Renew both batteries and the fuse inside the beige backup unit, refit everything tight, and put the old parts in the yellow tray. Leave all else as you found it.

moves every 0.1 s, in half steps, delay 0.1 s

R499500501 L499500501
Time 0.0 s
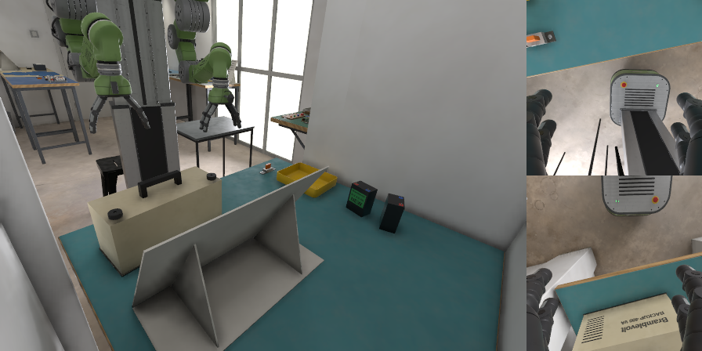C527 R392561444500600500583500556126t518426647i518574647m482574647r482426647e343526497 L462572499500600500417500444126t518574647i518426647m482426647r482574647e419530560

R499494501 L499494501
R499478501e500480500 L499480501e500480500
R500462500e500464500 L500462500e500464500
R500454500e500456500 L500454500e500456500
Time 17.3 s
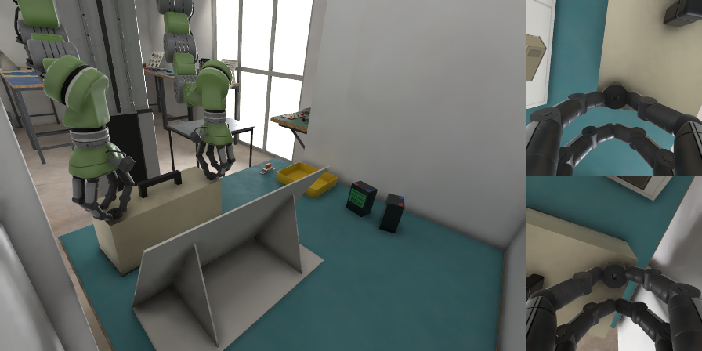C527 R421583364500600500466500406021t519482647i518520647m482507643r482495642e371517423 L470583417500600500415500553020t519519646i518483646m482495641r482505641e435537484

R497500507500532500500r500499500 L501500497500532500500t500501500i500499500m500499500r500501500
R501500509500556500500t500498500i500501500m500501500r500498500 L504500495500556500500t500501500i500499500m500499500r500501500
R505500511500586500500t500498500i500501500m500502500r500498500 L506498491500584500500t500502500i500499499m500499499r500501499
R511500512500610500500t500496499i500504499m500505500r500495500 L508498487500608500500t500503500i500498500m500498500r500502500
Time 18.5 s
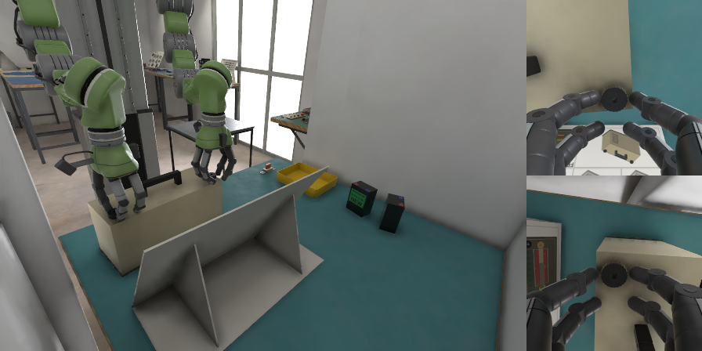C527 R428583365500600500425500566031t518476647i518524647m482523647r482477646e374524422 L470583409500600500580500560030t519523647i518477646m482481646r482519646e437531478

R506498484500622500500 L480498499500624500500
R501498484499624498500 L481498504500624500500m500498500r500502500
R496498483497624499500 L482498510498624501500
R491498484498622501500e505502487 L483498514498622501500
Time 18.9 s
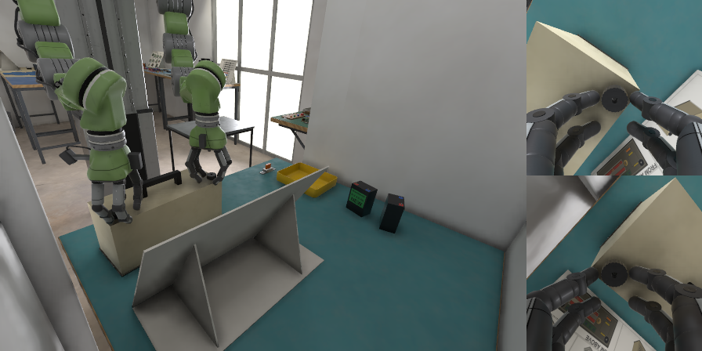C527 R430583362500600500504500600031t518476647i518524647m482523647r482477646e377526419 L467583408500600500597500475031t519523647i518477647m482477646r482523646e435530479

R489498488500624500500e502500489 L486498515500622500500e496494508
R488498489500624500500 L488500518499624498500
R484500491500624500500 L492502520500624500500
R481496494499622498500 L497498521500622500500
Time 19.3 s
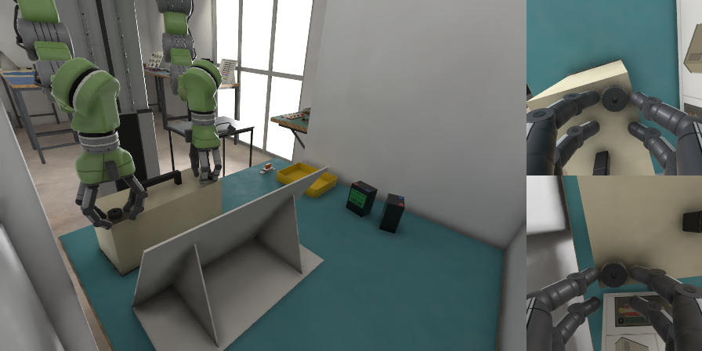C527 R428583359500600500580500560031t518476647i518524647m482524647r482477646e377527417 L463583411500600500542500409031t519523646i518477647m482476646r482524646e433530482

R483498500499606498500 L501498519500606500500
R485500503500584500500 L501498516500584500500
R492498503500550500500 L500498510500550500500
R497498502500520500500 L501500504500522500500
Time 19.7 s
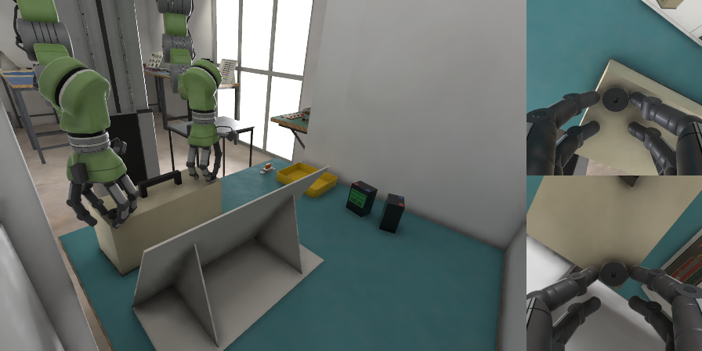C527 R424583358500600500599500489031t518476647i518524647m482524647r482477646e375530417 L463583414500600500468500405031t519523646i518477647m482476646r482524646e432529485

hold
L501498502
Rt500502500i500498500m500498500r500501500 L499498503t500499500i500502500m500501500r500499500
Rt500505500i500495500m500495500r500505500 Lt500495500i500505500m500504500r500496500
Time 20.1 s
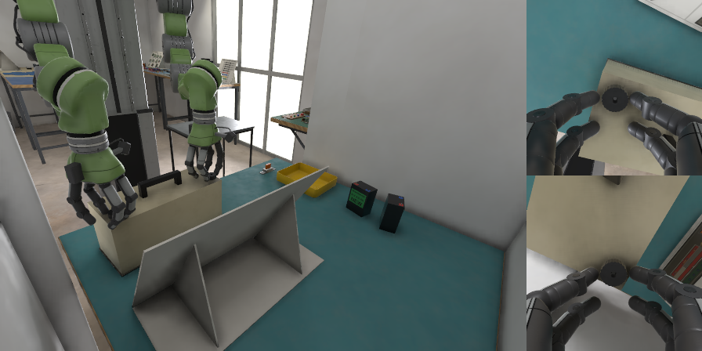C527 R424583358500600500598500480031t518476647i518524647m482524647r482477646e375530417 L463583415500600500459500409031t519523646i518477647m482476646r482524646e432528485

Rt500505500i500495500m500495500 Li500505500
Rt500505500i500495500m500495500r500505500 Lt500495500i500505500m500504500r500496500
Rt500501500i500499500m500498500r500502500 Lt500501500i500501500m500504500r500496500
Rt500513495i500481493m500483494r500516494 Lm500504500r500496500
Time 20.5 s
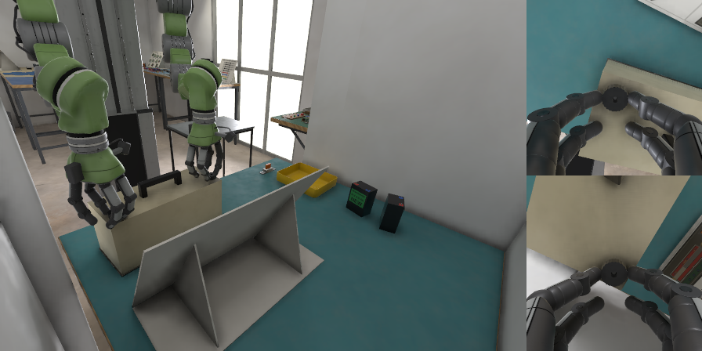C527 R424583358500600500598500480024t518480647i518521647m482519647r482481647e375530417 L463583415500600500459500409025t519521647i518480647m482480646r482520646e432528485

Rt500526487i500463480m500466481r500533482 Lt500487495i500519493m500515494r500485494
Rt500534480i500453469m500459471r500541472 Lt500472487i500538480m500533482r500467482
Rt500531483i500457473m500473481r500527482 L498498501500498500500t500461477i500550463m500544467r500456467
R504498502500476500500t500530484i500458475m500474484r500526484 L499498498500474500500t500463478i500548465m500532476r500468476
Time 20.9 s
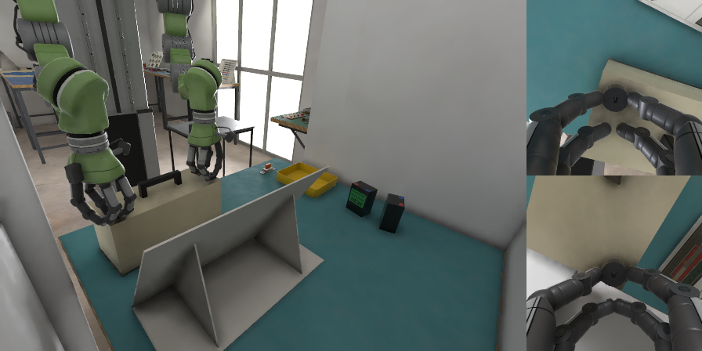C527 R424583358500600500598500480020t518482646i518518646m482504641r482495641e375530417 L463583415500600500459500409022t519520646i518482647m482494641r482506641e432528485

R508498502498444501500t501529485i500459476m500476485r500525485 L497496492499444498500t500465480i500547467m500530479r500470479
R513498505498412501500 L499496488499412498500t500466481i500546469m500529480r500471480
R517498508500390500500t500528486i500461478m500477486r500523486 L501496484500390500500t500467482i500545470m500528481r500472481
R517498510501380502500t499527487i500462479m500478487r500522487 L504496485498378501500t500468483i500545471m500527482r500472482
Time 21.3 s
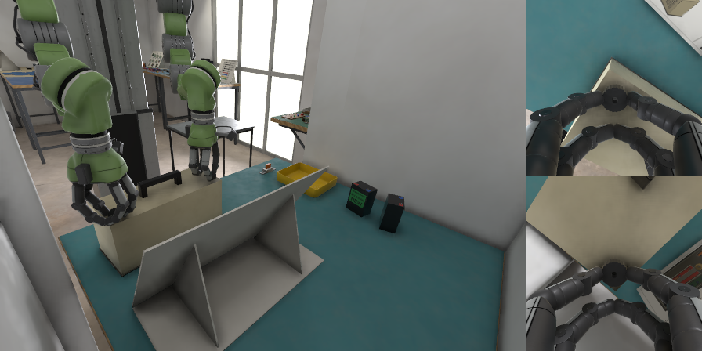C527 R426583358500600499599500516020t519482646i518519646m482505641r482495641e376529417 L463583413500600500494500400020t519518646i518482646m482495641r482505641e432529484

R515498514501378502500i500463480 L509496484499376498500i500544472r500473482
R511498519500376500500t500526488m500479488r500521488 L513496487499376498500
R507498522500376500500t500525488i500464481m500480488r500520488 L515496490499376498500t500469484i500543473m500526483r500474483
R503498522500376500500m500480489r500520489 L518496495500378500500t500470485i500543474m500525484r500475484
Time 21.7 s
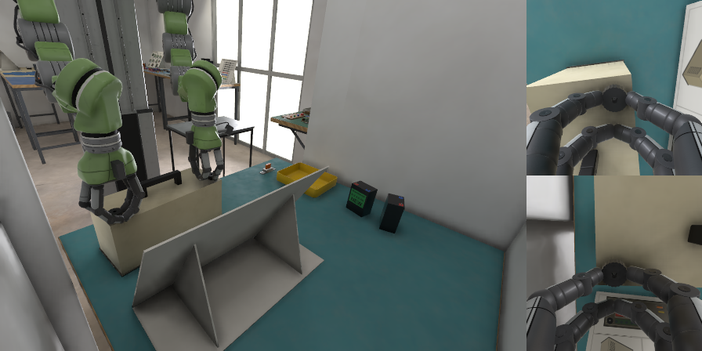C527 R429583360500600500551500586020t518482646i518519646m482505641r482495641e377527417 L464583409500600500574500432020t519518646i518482646m482495641r482505641e434530480

R499498523501376502500i500465482m500481489r500519489 L521496498500378500500i500542474
R495498521501376502500t500524489r500519490 L519496504499376498500t500471485i500542475m500524485r500476485
R489498520500378500500 L519496506499376498500
R485498517500376500500i500466483m500482490r500518490 L517496510500376500500t500472486i500541476m500524486
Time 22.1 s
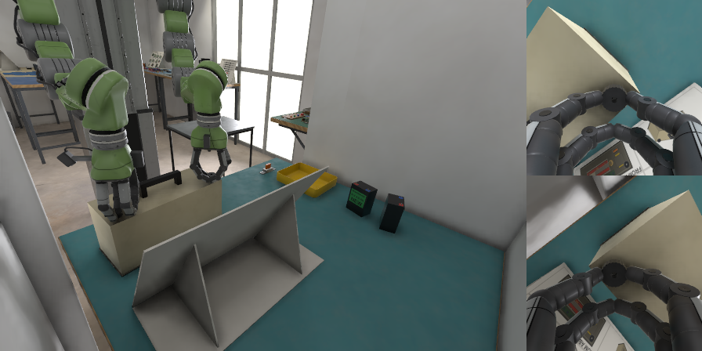C527 R429583364500600500465500594020t518482646i518519646m482505642r482495642e376526420 L468583408500600500599500514020t519518646i518482647m482495641r482505641e436530478

R483498514500378500500 L516496513500378500500
R481498511501376502500t501523490i500467484 L512496518500376500500m500523486r500477486
R478498507501376502500m500483491r500517491 L509496520500376500500t499473487i500540477r500478487
R479498502500378500500 L505498521500378500500i500539477m500522487
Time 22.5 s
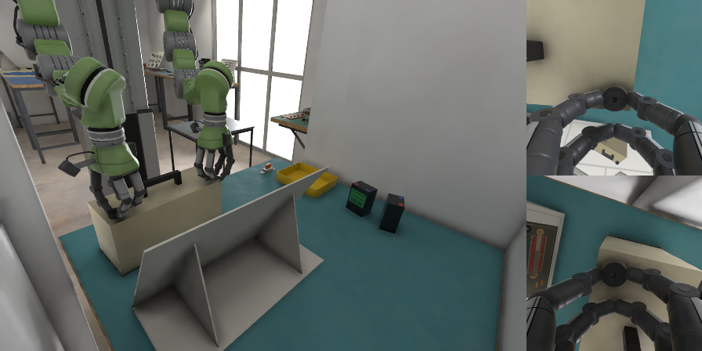C527 R427583367500600500405500532020t518482646i518519646m482505642r482495642e373524423 L471583410500600500551500586020t519518646i518482647m482495641r482505641e437532479

R479498497500378500500i500468484m500484491r500516491 L500496522500378500500i500539478r500479487
R480498492500376500500t499522490i500469485 L497496521500376500500
R482498488500378500500t499522491m500484492r500515492 L494498519500378500500t501474488i500538479m500521488r500479488
R487498487500390500500i500470486m500485492e500468490 L491498516501390502500e498508504
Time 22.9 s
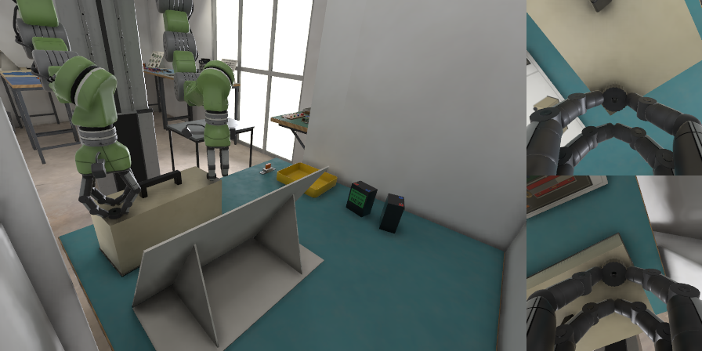C527 R423583366500600500415500447021t519482646i518519646m482505642r482495642e371522424 L472583414500600499466501594021t518518646i518482647m482495641r482505641e436535482

R490498490500410500500 L490498514501410502500i500537479m500520488r500480488
R495498493500444500500 L494498509500444500500t500475489i500536480m500519489r500481489
Rt500520491i500472487m500487493r500513493
Rt500519492i500473488m500488494r500512494 L499498503500496500500t499475489i500535481m500518490r500482490
